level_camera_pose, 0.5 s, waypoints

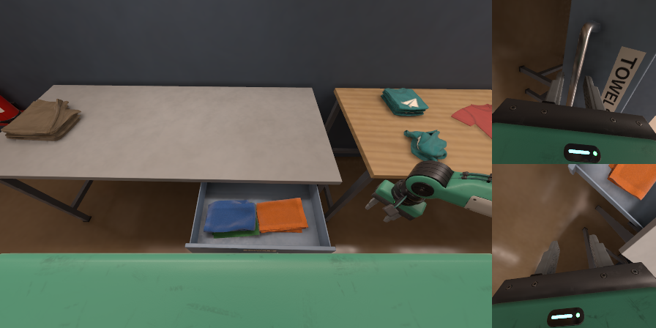R 438 590 226, 0 100 -1, -71 1 70, 50. L 51 858 114, 1 50 86, 1 -86 50, 32. Base. Head 0 54. Camera 1540, 0 81 58, 100 0 0
R609648307500600499429501570050 L513714278501550586501414550032 B500500500 E500500

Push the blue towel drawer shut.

R609648306 L513714278501551586500414551000
